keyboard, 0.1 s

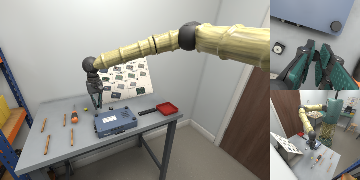R -214 397 609, 2 100 -3, -90 1 -43, 13. Base. Camera 472, 0 44 90, 100 -1 0

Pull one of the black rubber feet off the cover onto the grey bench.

> a1 f13 w3 x13
